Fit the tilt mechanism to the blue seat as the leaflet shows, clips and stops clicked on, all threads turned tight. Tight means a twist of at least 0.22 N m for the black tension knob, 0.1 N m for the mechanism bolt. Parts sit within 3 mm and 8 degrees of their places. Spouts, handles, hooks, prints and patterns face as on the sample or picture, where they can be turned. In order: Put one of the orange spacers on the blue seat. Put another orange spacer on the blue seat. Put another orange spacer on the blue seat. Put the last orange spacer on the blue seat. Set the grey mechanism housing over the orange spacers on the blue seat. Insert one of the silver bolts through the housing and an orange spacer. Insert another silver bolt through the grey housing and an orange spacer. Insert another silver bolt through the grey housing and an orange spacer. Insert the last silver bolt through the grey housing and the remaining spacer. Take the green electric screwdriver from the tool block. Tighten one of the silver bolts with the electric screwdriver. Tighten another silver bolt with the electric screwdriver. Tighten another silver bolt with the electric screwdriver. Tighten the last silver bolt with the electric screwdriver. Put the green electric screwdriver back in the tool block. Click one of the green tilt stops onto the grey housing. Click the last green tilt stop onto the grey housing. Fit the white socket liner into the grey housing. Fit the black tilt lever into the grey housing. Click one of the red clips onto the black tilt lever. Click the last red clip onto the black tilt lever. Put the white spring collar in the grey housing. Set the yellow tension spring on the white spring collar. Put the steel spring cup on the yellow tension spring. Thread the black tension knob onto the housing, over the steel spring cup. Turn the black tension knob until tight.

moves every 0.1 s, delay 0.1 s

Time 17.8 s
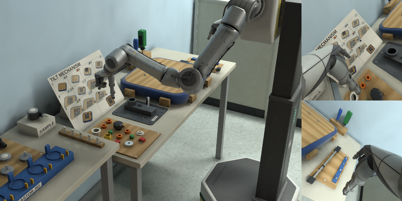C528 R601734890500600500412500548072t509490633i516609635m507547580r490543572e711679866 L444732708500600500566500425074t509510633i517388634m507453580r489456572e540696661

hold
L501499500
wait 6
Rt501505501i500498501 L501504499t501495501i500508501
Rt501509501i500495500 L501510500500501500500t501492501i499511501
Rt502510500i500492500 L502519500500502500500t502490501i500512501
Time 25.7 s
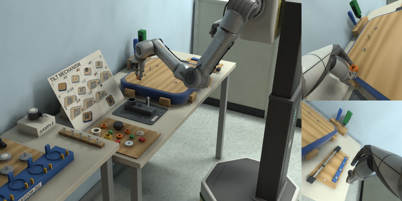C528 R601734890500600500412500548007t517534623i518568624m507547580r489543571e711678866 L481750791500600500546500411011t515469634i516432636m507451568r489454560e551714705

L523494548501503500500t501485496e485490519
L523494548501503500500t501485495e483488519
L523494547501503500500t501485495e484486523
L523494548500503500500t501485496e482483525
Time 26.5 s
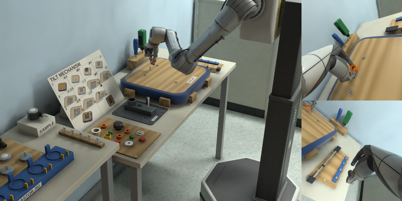C528 R601734890500600500412500548007t517534623i518568624m507547580r489543571e711678866 L500746833500600499538499407011t515469634i516432635m507452568r489454560e537702725

L518499535t501485496
L512502523t501484496
L506504512t501484496
L502503503t501485496
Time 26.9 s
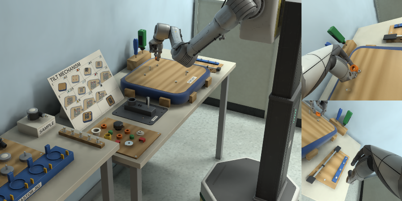C528 R602734890500600500412500548007t517534623i518568624m507547580r489543571e711678866 L506746847500600499536499407011t515469634i516432636m507451568r489454560e539698738

Lt501485496
Lt501485496
Lt501485496
Lt501485496
Lt501485496
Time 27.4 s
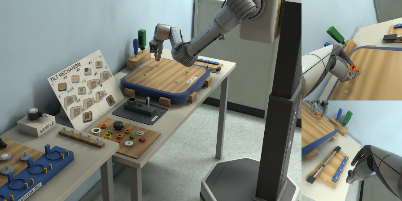C528 R601734890500600500412500548007t517534623i518568624m507547580r489543571e711678866 L506747847500600500536500407011t515469634i516432636m507452568r489454560e540698739

Lt501485496
Lt501485495
Lt501485495i502514496
Lt501485496
L500501498t501485496
L499504498t501485496
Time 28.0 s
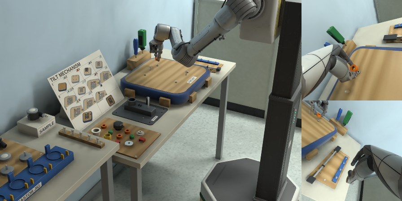C528 R601734890500600500412500548007t517534623i518568624m507547580r489543571e711678866 L506747847500600500536500407011t515468634i516431636m507452568r489454560e540698739

L500509498t501485496
L500512498t501485496
L500511498t501485496
L501508499t501485496
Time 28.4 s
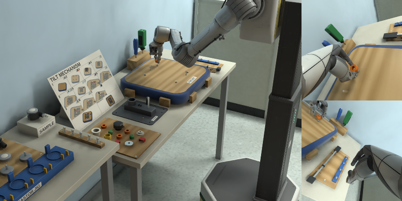C528 R601734890500600500412500548007t517534623i518568624m507547580r489543571e711678866 L506751847500600500536500407011t515468634i516431636m507452568r489454560e541698739

L501506499t501485496
L501504499t501485496
L500503499t501485496
L500503499t501485496
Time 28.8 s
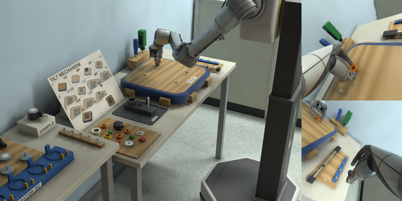C528 R601734890500600500412500548007t517534623i518568624m507547580r489543571e711678866 L506754847500600500536500407011t515468634i516431636m507451568r489454560e542699740

L501503499t501485496
L501502498t501485496
L500502498t501485496
L500502498t501485496
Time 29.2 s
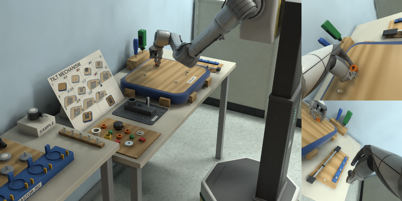C528 R601734890500600500412500548007t517534623i518568624m507547580r489543571e711678866 L506756847500600500536500407011t515468634i516431636m507451568r489454560e542699740

L501501499t501485496
Lt501485496
Lt501485496
Lt501485496
Lt501485496
Lt501485496
Lt501485496
L500500498t501485496
Lt501485496
Lt501485496
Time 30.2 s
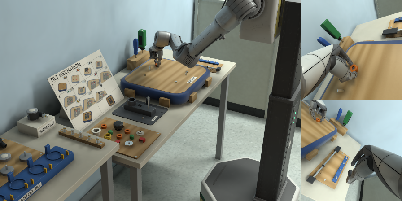C528 R602734890500600500412500548007t517534623i518568624m507547580r489543571e711678866 L506757847500600500536500407011t515468634i516431636m507452568r489454560e543699740

Lt501485496
Lt501485496
Lt501491498i501508498
Lt500499500i500501500
Lt500501500i500499500
hold
Li500499500
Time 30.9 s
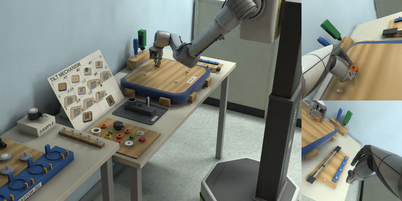C528 R602734890500600500412500548007t517534623i518568624m507547580r489543571e711678866 L506757847500600500536500407013t515470634i516430636m507452568r489454560e543699740

Lt500501500i500498500
Lt500504500i500494500
Lt499505500i499493500m500501505r500502505
Lt500503500i500493500m500501506
Li500495500m499500506r500501506
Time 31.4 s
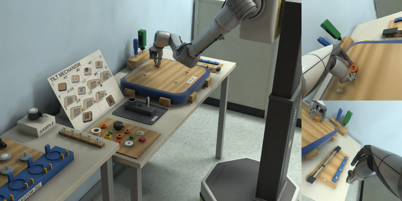C528 R601734890500600500412500548007t517534623i518568624m507547580r489543571e711678866 L506757847500600500536500407018t515474634i516427635m507452569r489454561e543699740

L500497499i500496500m499500507r500501506
L501492499t500499500m500500507r500501506
L500488499t500496500i500502500m500500504
L500486498t501491499i501509499m500500499r500500499
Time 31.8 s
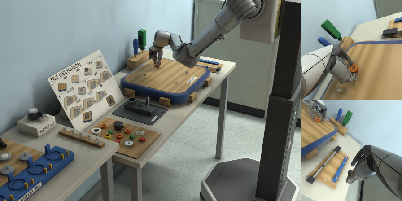C528 R601734890500600500412500548007t517534623i518568624m507547580r489543571e711678866 L506756847500600500536500407022t514475634i516421635m507453578r489456570e542699740

L499484493t500501500i500502500m500500501r500500501
L497482484i499500500m500500501r500500501
L493484472
L489490459500499499500e483503462
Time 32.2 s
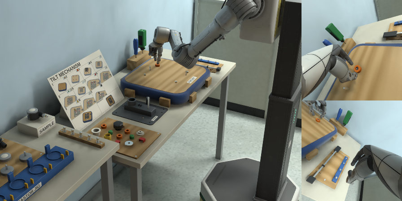C528 R602734890500600500412500548007t517534623i518568624m507547580r489543571e711678866 L505750844499600500536500407017t515472634i516425635m507453580r489457571e540700736

L487496450e483503454
L486500446500499499500
L486502445500498500500
L486503445
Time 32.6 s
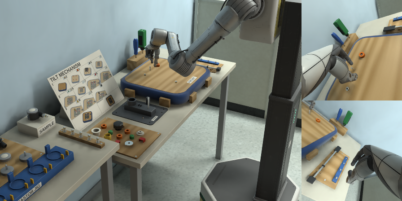C528 R601734890500600500412500548007t517534623i518568624m507547580r489543571e711678866 L500747825500600500538501407019t514474634i516424635m507453580r489456572e535702717

L485503445499499499500
L485502446499498499500
L485503446
L485503445500498500500
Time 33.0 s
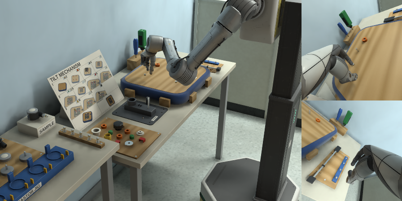C528 R602734890500600500412500548007t517534623i518568624m507547580r489543571e711678866 L494748802500600500540500408020t514474634i516424635m507453580r489456572e535703697

L486503445500498500500
L486502446
L485502446500498500500
L486503446
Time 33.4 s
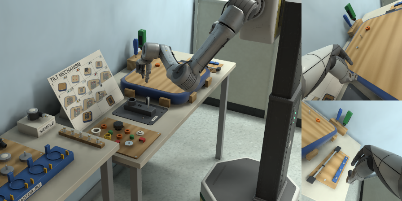C528 R601734890500600500412500548007t517534623i518568624m507547580r489543571e711678866 L487750776499600500542501409020t514474634i516424635m507453580r489456572e537699672

L486503446500498499500
L486502446499498499500
L485502446499498500500
L485503447500498500500
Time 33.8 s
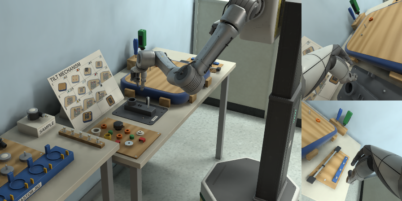C528 R601734890500600500412500548007t517534623i518568624m507547580r489543571e711678866 L482751756500600500545500411020t514474634i516424635m507453580r489456572e539694659

L486503446
L486502446500498500500
L486502446
L486502446500498500500
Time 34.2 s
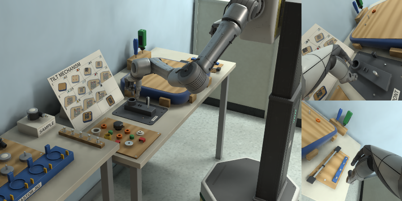C528 R601734890500600500412500548007t517534623i518568624m507547580r489543571e711678866 L476752733500600500547500412020t514474634i516424635m507453580r489456572e542684645

L486502446
L486502447499498500500
L486503447499498500500
L486503447500498500500
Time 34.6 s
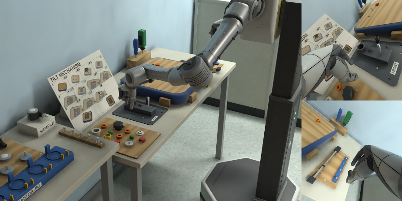C528 R601734890500600500412500548007t517534623i518568624m507547580r489543571e711678866 L469753710500600500550500413020t514474634i516424635m507453580r489456572e543673634

L486502447
L486502447500499500500
R501499500 L487503451
L490506458499499500500
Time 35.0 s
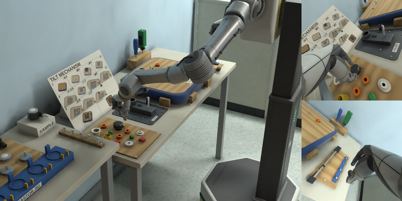C528 R601734890500600500412500548007t517534623i518568624m507547580r489543571e711678866 L463755687500600501551501414020t514474634i516424635m507453580r489456572e544665629

L493508469
L497509483
L499510493
L500510498
